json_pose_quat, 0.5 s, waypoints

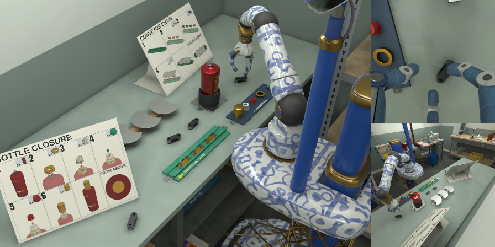R 475 -418 94, -1 1 -100, 79 -62 -2, 48, tips 0 -32 147, 28 16 146, -27 16 147. Base. Camera -360 1182 1253, 45 -62 -64, -81 -59 0
{"arm": {"position": [0.475, -0.418, 0.094], "rotation": [0.010, -0.899, -0.437, 0.003], "gripper": 0.048, "thumb": [0.000, -0.032, 0.147], "index": [0.028, 0.016, 0.146], "middle": [-0.027, 0.016, 0.147]}, "base": [0.000, 0.000, 0.000]}

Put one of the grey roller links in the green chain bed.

{"arm": {"position": [0.513, -0.459, 0.060], "rotation": [0.005, -0.900, -0.437, 0.001], "thumb": [0.000, -0.033, 0.147], "middle": [-0.028, 0.016, 0.147]}}
